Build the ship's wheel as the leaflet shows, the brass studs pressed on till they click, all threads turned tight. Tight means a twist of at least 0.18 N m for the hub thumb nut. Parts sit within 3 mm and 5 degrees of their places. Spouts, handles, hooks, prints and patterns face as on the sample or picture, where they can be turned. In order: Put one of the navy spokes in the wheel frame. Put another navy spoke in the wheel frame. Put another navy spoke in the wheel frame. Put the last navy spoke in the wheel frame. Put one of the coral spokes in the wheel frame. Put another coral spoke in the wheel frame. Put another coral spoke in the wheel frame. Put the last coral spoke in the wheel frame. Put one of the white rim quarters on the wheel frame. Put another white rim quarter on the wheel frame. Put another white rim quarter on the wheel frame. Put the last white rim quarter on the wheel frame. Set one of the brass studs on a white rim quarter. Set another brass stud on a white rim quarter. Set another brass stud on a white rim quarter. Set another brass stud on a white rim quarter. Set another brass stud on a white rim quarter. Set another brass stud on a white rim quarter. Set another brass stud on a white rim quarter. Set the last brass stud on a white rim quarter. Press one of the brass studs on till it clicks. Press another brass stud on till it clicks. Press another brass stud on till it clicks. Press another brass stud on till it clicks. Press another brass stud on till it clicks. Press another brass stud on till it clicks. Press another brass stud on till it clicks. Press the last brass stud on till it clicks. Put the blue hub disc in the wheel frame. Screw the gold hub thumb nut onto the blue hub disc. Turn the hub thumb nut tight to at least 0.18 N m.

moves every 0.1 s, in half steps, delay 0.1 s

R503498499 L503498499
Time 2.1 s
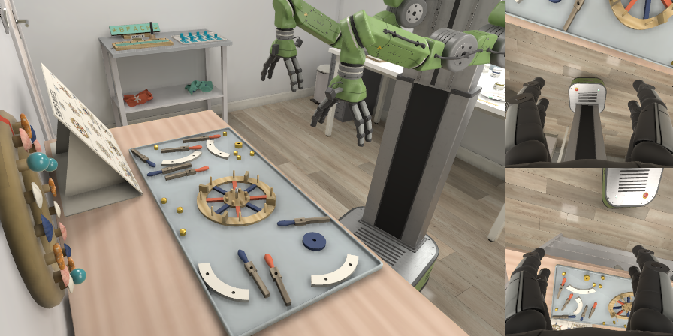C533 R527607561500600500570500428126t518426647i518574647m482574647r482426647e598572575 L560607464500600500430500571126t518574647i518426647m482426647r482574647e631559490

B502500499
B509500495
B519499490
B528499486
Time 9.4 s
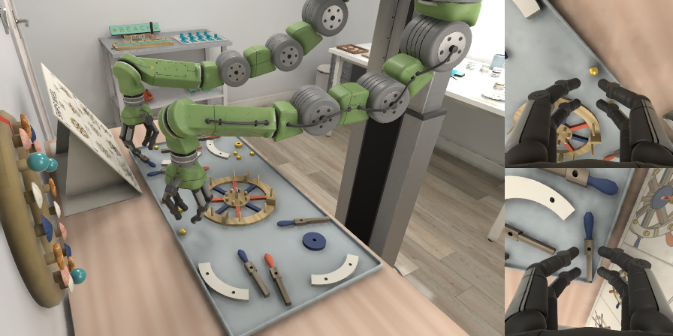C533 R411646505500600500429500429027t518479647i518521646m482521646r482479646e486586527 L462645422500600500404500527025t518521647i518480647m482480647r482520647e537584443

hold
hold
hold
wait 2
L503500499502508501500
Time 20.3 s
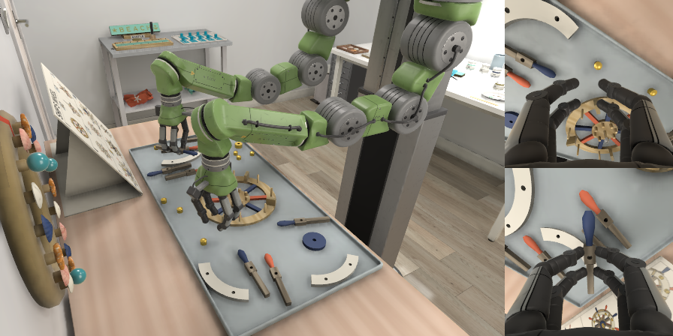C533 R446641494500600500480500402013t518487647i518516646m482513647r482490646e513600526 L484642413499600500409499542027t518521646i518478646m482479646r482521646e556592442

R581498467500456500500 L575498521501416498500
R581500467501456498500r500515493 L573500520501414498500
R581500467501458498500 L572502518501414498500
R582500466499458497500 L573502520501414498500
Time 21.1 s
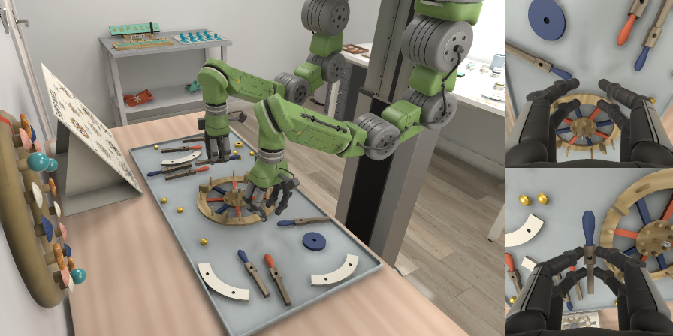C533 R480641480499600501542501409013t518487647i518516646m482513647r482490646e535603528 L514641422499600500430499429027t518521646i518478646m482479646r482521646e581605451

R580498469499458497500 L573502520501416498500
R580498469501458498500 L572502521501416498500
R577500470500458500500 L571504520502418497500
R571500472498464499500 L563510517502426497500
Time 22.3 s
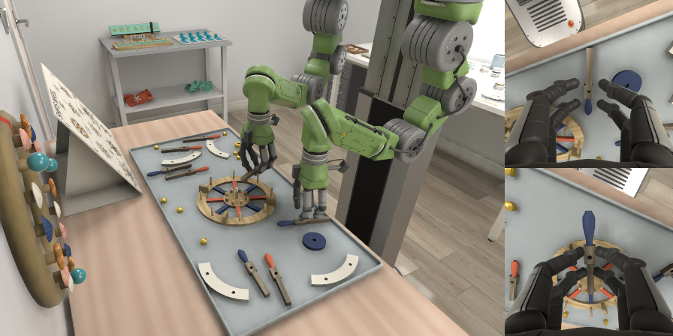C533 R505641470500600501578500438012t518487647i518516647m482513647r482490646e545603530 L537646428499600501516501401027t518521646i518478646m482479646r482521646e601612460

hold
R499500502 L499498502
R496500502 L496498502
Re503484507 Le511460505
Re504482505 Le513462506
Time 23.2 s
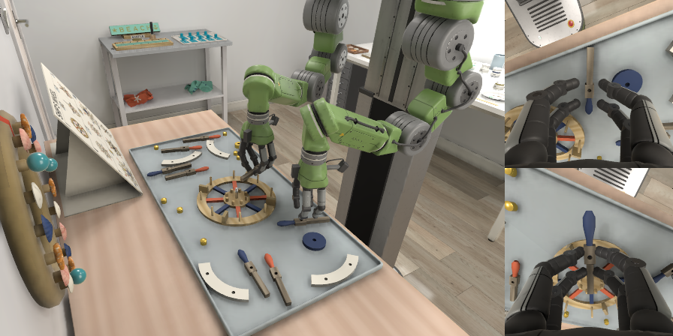C533 R505641470500600501578500438012t519488647i518516647m482513647r482490646e546600531 L536646428500600501516501401027t518521646i518478646m482479646r482521646e602607460

hold
hold
R502510501 L502510501
R503522499497498501500 L502520501498500499500
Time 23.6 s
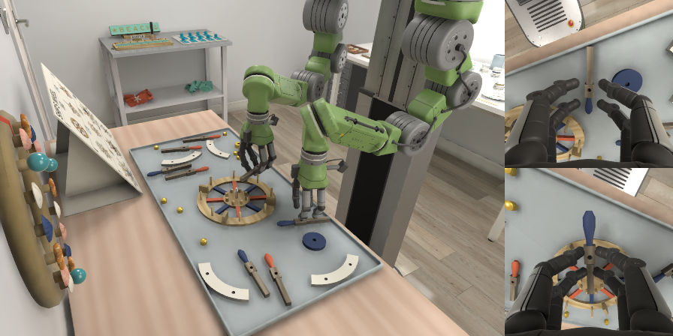C533 R504642470500600501578500438012t519488647i518516647m482513647r482490646e546601531 L536647428500600500516501401027t518521646i518478646m482479646r482521646e602607460

R503524499 L500526500
R502518501 L500526500
R502520501 L502524501
R500522500 L502520501
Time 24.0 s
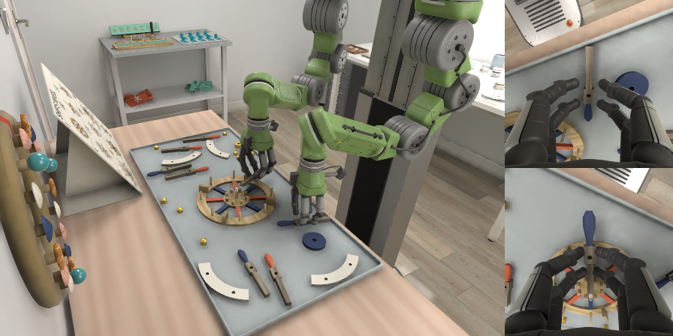C533 R505647469500600500579500438012t519488647i518516647m482513647r482490646e546604531 L536652428500600500516500401027t518521646i518478646m482479646r482521646e603610461

R502524501 L502512501
R502524501 L502508501
R502518501
R502508501
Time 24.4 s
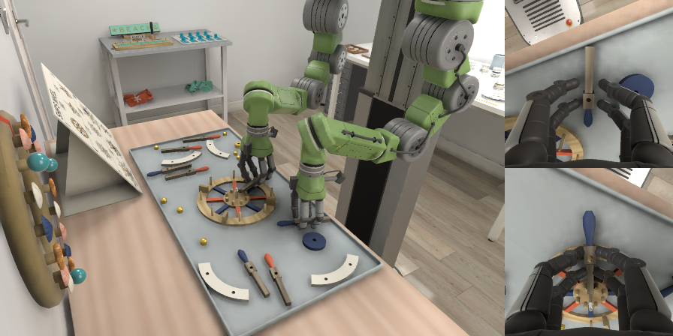C533 R505652469500600500579500438012t519488647i518516647m482513647r482490646e546607532 L536654428500600500516500401027t518521646i518478646m482479646r482521646e603612461

R502502501
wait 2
Rt500510496i500486495m500487495r500510496 Lt500498500i500502500m500502500r500498500
R501496503t500503499i500495499m500495499r500504499 Lt500496500i500505500m500504500r500496500
R501494503t500499500i500501500m500501500r500499500
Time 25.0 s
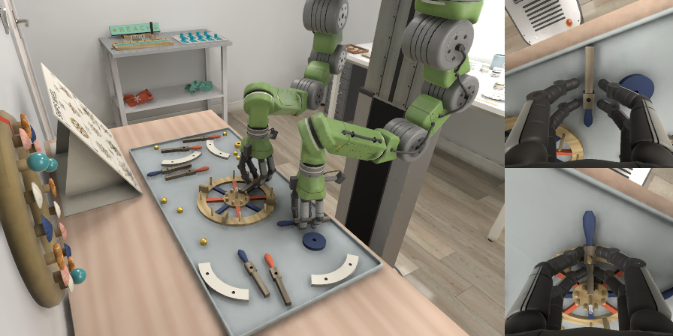C533 R505652469500600499579500438013t519487647i518516647m482513647r482490647e546607532 L536654428500600500516500401025t518519646i518479647m482480646r482520646e603612461

R502490501t500499500i500501500m500501500r500499500 Lt500496500i500505500m500504500r500495500
R502478501t500498499i500502499m500502499r500498499 Lt500496500i500506500m500504500r500495500
R500462500t500498499i500502499m500502499r500498499 Lt500496500m500504500r500495500
R500456500t500494500i500505500m500505500r500493500 Lt500496500i500506499m500505500r500495500
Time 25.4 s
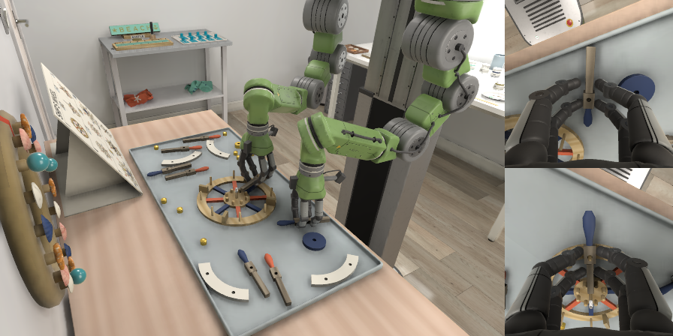C533 R505648470500600499579500438018t519485646i518519646m482516647r482488646e546605532 L536654428500600500516500401018t518514646i518480647m482484647r482516647e603611461

R500462500m500505500r500492500 Lt500496500i500507499m500499500r500501500
R502474501i500502500 Lt500496500i500507499
R502484501t500499500i500499500 Lt500501500i500505500
R502492501 Lt500499499i500503499m500505499r500496499
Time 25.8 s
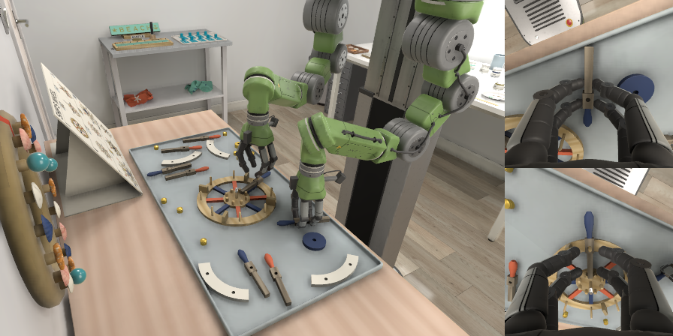C533 R504642469500600499579500438026t519480647i518522647m482520647r482480646e546602531 L536654428500600500516500401010t518512647i518486647m482483647r482516647e603611461

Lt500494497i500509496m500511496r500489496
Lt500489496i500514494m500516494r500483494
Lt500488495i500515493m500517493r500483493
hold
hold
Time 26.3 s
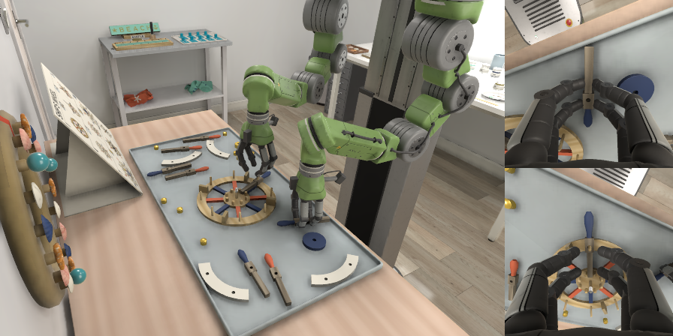C533 R504641469500600500579500438025t519480647i518521647m482521647r482480646e546601531 L536654428500600500516500401007t518510646i518488646m482485646r482514646e603612461

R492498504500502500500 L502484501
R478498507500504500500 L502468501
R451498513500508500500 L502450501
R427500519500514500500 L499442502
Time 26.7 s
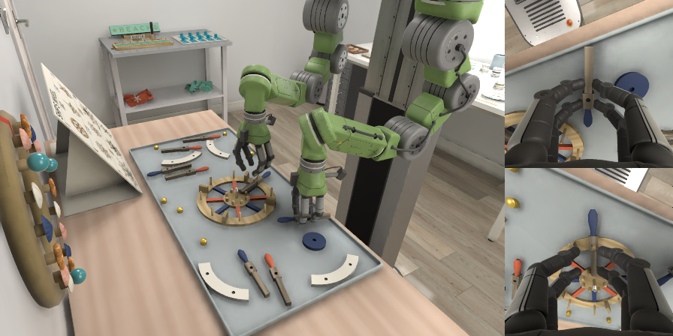C533 R499641471500600500577500436025t519480647i518521647m482521647r482480646e544601530 L537649428500600500516500401007t518510646i518488646m482485646r482514646e603608461

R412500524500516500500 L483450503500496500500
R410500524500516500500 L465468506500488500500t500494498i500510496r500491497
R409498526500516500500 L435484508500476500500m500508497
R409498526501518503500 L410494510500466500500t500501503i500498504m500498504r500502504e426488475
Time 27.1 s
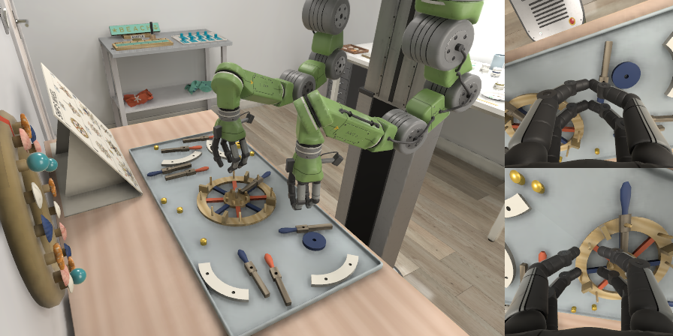C533 R481641476501600500569499427025t519480647i518521647m482521647r482480646e534599526 L529641429500600500524500403000t518505644i518494644m482493643r482505643e596604458

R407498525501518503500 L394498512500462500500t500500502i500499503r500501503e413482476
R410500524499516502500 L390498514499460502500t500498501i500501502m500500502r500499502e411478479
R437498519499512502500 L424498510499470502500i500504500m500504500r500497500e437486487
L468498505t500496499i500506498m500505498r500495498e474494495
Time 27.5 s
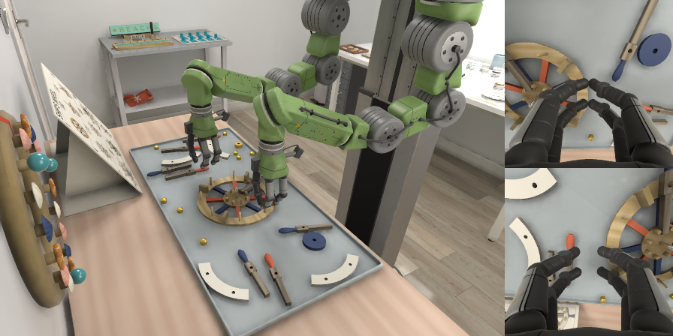C533 R462642480501600500560499420025t519480647i518521647m482521647r482480646e523598524 L508641431501600500548499412000t518506647i518492647m482492647r482506647e579600454

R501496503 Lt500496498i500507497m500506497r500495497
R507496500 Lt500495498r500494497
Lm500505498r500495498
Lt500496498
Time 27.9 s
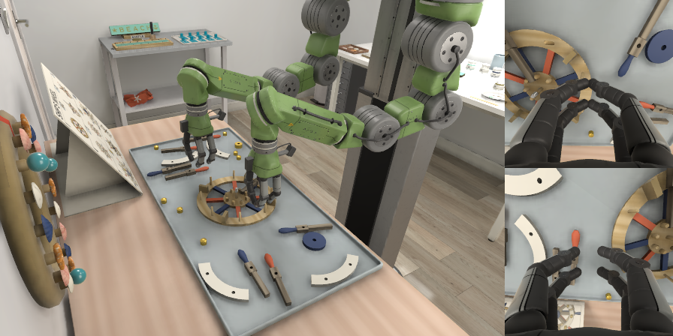C533 R463641480500600500560500420025t519480647i518521647m482521647r482480646e523598524 L508641431500600500549499413000t518505647i518493647m482493646r482506646e579600454

hold
L506500499500502500500t500498499i500503498m500503499r500497499
L517500497500506500500t500506500i500496500m500496500r500505500
L540498490500512500500t500514500i500487500m500488500r500513500
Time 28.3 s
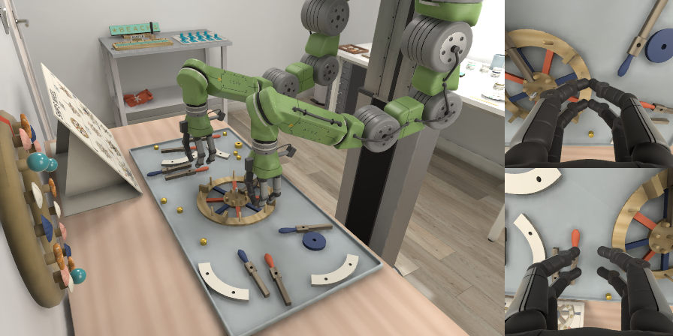C533 R462642480500600500560499420025t519480647i518521647m482521647r482480646e523598524 L509642430501600500548499412000t518507647i518493647m482492646r482506646e580600454

L567498482500522500500t500515500i500485500m500486500r500515500
L586500475500530500500
L591500471500532500500t500504500i500495500e565504514
Re498498499 L587506473500532500500e558516514
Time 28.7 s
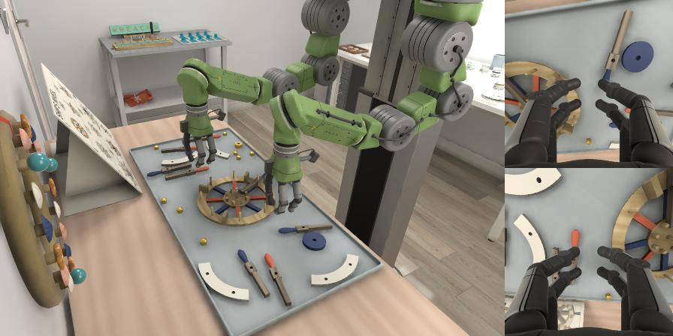C533 R462641480500600500560499420025t519480647i518521647m482521647r482480646e523598524 L525641426499600500530500405027t518521647i518479647m482479646r482520646e593601456

L575514477501528498500e548516515
L556520484499520497500
L534518489499512497500
L517514497
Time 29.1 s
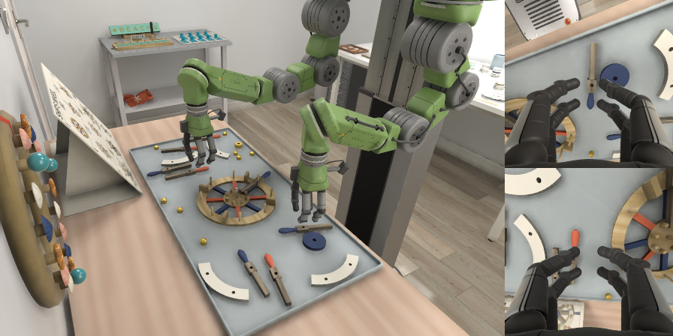C533 R462641480500600500560500420025t519480647i518521647m482521647r482480646e523598524 L537645422500600500515500401027t518522647i518479647m482478646r482521646e601603459

L506506499500502500500
hold
hold
hold
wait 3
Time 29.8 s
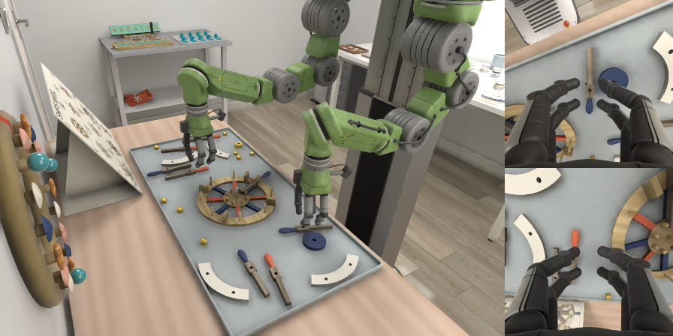C533 R462642480500600500560500420025t519480647i518521647m482521647r482480646e523598524 L537646421500600500514500401027t518522647i518479647m482478646r482521646e601604459

L501510503
L501520503
L501526503
L499526502
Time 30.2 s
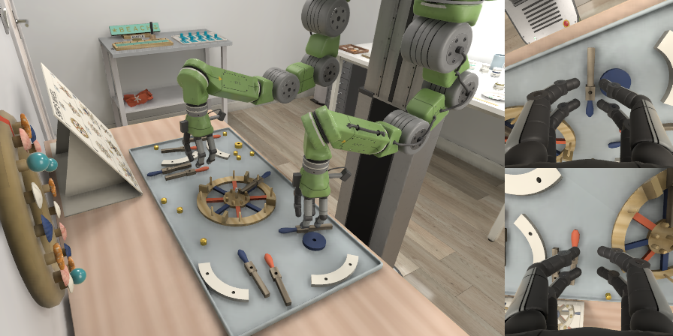C533 R462642480500600500560500420025t519480647i518521647m482521647r482480646e523598524 L537649422500600500514500401027t518522647i518479647m482478646r482521646e601606459

L499520504
L500510507
L500504514
L500500519
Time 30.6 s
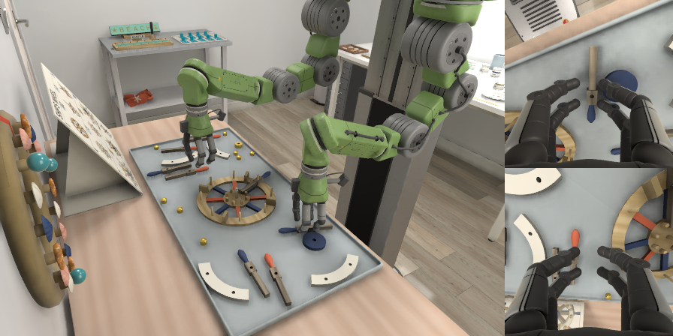C533 R462642480500600500560500420025t519480647i518521647m482521647r482480646e523598524 L536652423500600500514500401027t518522647i518479647m482478646r482521646e602608460

L500498522
L498498521
L498494513
L501490503
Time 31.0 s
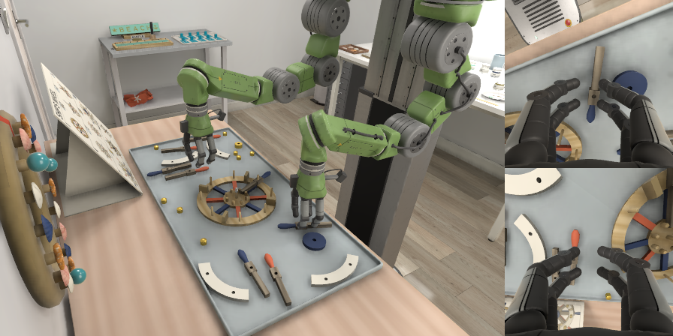C533 R462642480500600500560500420025t519480647i518521647m482521647r482480646e523598524 L536652427500600500514500401027t518522647i518479647m482478646r482521646e603608461

L503492492
L504500486
L505512489
L502520497
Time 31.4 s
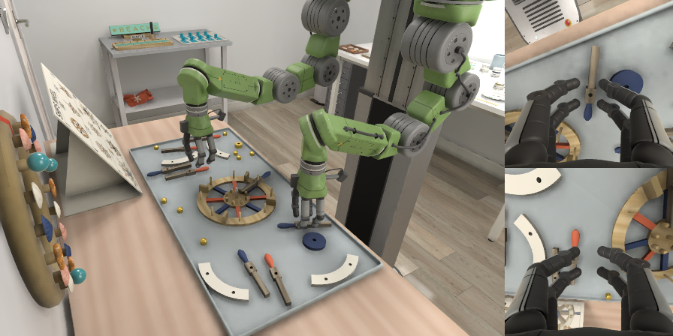C533 R462642480500600500560500420025t519480647i518521647m482521647r482480646e523598524 L536652425500600500514500401027t518522647i518479647m482478646r482521646e602608460

L502516501
L502508501
hold
hold
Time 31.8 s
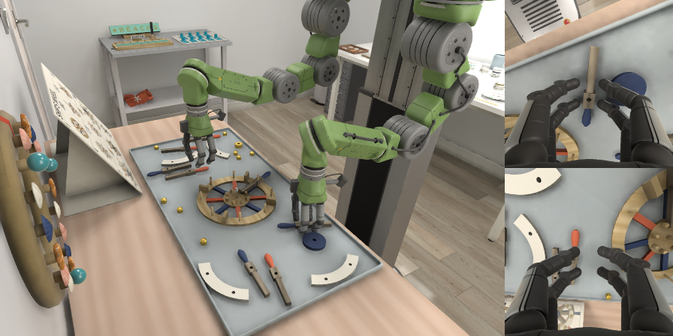C533 R462641480500600500560500420025t519480647i518521647m482521647r482480646e523598524 L536654425500600500514500401027t518521647i518479647m482478646r482521646e603609460

Lt500497500i500503500m500502500r500498500
Lt500495500i500505500m500505500r500495500
Lt500495500
Lt500495500i500505500m500505500r500495500
Lt500495500i500506500m500505500r500495500
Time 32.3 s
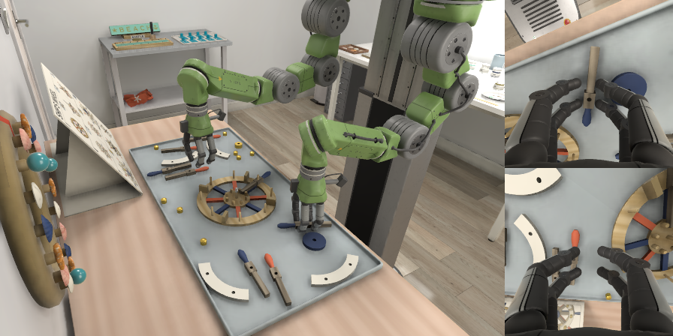C533 R462642480500600500560500420025t519480647i518521647m482521647r482480646e523598524 L536654425500600500514500401018t518516647i518481647m482483646r482517646e603609460

Lt500495500m500505500r500495500
Lt500495500i500507499m500499500r500501500
Lt500494500i500507500r500501500
Lt500500499i500503500
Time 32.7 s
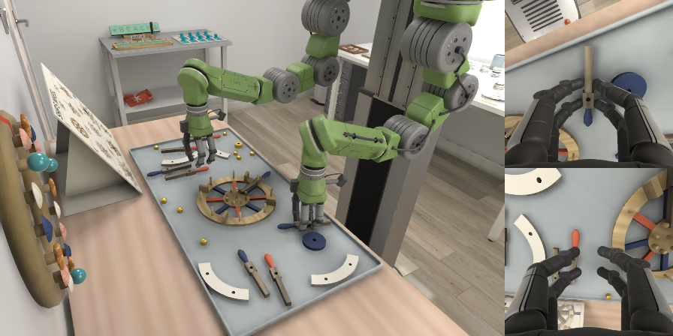C533 R462642480500600500560500420025t519480647i518521647m482521647r482480646e523598524 L536654425500600500514500401009t518511647i518486647m482483647r482516647e603609460

Lt500496497i500507497m500509497r500492497
Lt500491496i500513494m500515495r500486495
Lt500487495i500517492m500519493r500482493
Lm500517493
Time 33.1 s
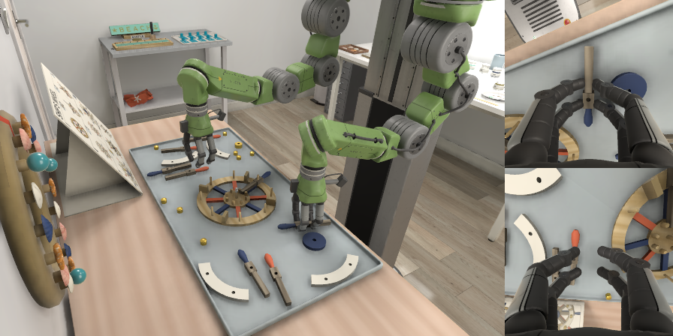C533 R462642480500600500560500420025t519480647i518521647m482521647r482480646e523598524 L536654425500600500514500401007t518510646i518487646m482485646r482514646e603609460

hold
Lt500489495
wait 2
R498508503 L502484501
R492516504500502500500 L502468501
R482518505500504500500 L500450500
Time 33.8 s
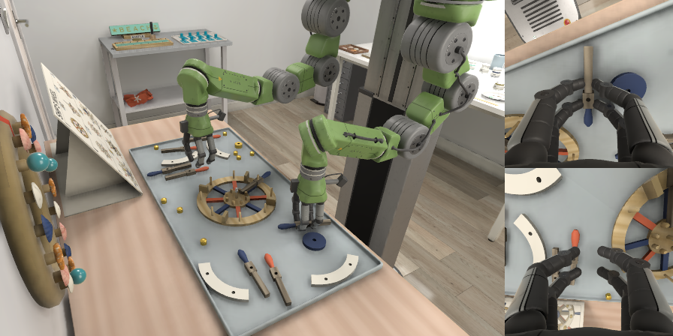C533 R462643480500600500560500420025t519480647i518521647m482521647r482480646e523599524 L536652425500600500515500401007t518510646i518487646m482485646r482514646e602608460

R474516507500506500500 L497442501500498500500
R467510510500506500500 L485450505500494500500
R466504511500506500500 L467468507498488499500
R465500510499506502500 L436486510498476499500
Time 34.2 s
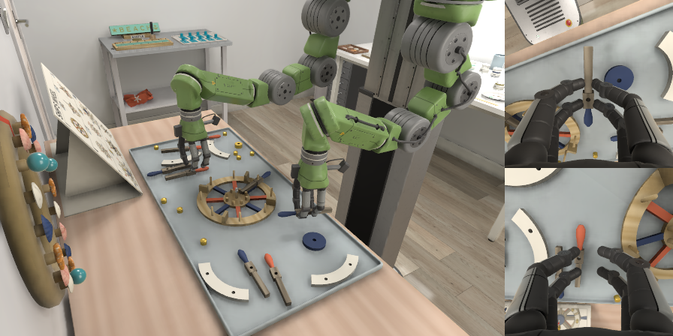C533 R456646482501600500556500417025t519480647i518521647m482521647r482480646e518599523 L534642425500600500517500402007t518510646i518487646m482485646r482514646e599602459

R467500510499506502500 L409494514500466500500
R465498510500506500500 L395498517502462501500e416490476
R466498509500506500500 L392498518501460503500e413480479
R467498510501506503500 L392498518499460502500
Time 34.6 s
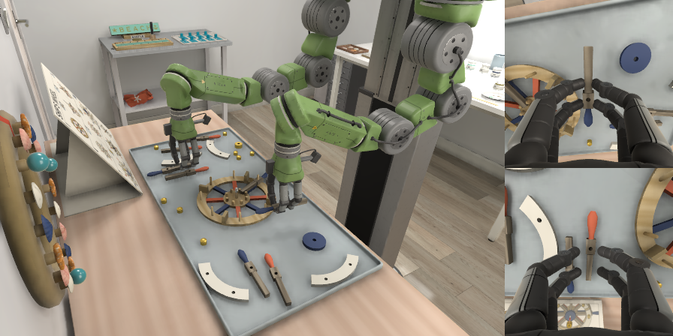C533 R448646484501600500553499415025t519480647i518521647m482521647r482480646e513597522 L515641428501600500540500408007t518510646i518487646m482485646r482514646e582600454

R468498512501506503500 L392500518499460502500
R467496510500506500500 L391498517501460503500
R467498510500506500500 L394498516501460503500
R471498507500506500500 L406498515499464504500
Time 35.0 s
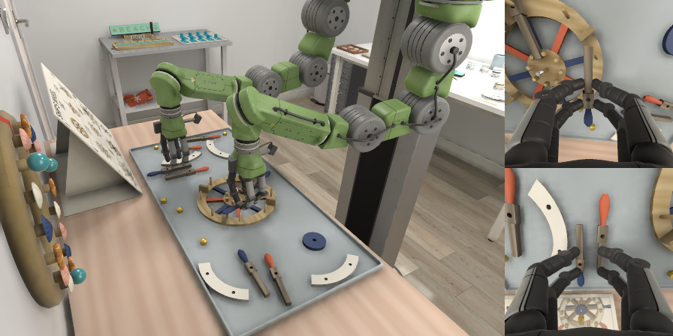C533 R441646486501600500549500413025t519480647i518521647m482521647r482480646e507595522 L492641431502600500565499424007t518510646i518487646m482485646r482514646e561598451

R477498506 L425498513499470504500
R487498506499502502500 L451498509499482504500
R496496502499502502500 L476498503501490503500
R502496501 L494498501
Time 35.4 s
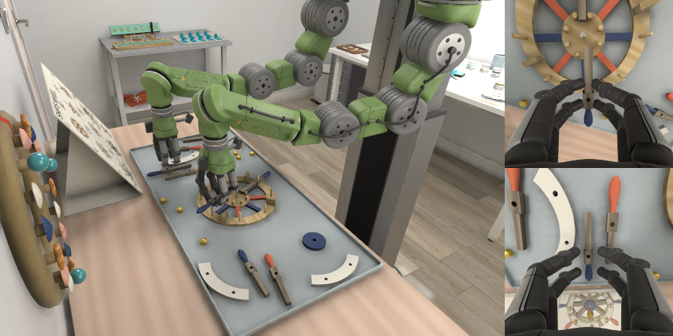C533 R436646487500600500547500411025t519480647i518521647m482521647r482480646e505594522 L478641434501600500577499436007t518510646i518487646m482485646r482514646e551596450

hold
L503500499499500502500
hold
hold
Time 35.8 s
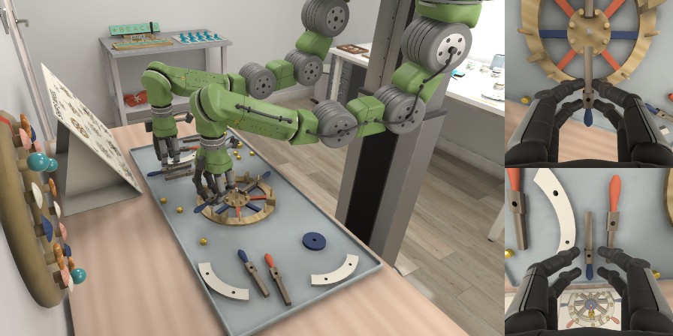C533 R436646487500600500546500411025t519480647i518521647m482521647r482480646e505594522 L477641434500600500578500437007t518510646i518487646m482485646r482514646e551596450

hold
hold
R504496501
L506498499
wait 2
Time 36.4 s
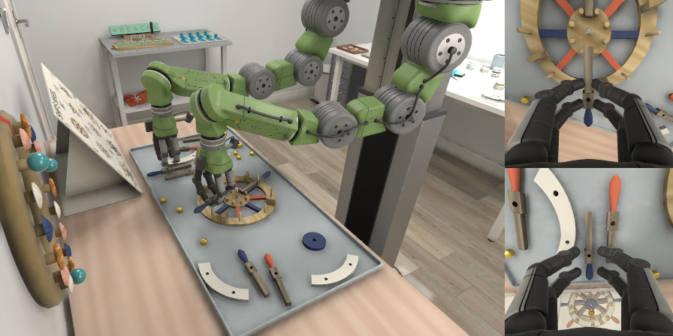C533 R436646487500600500546500411025t519480647i518521647m482521647r482480646e505594522 L478641434500600500578500437007t518510646i518487646m482485646r482514646e552596450

R503498499
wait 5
R504510501 L498510499500502500500
R506520499502500501500 L497520498
R506528499 L498522499
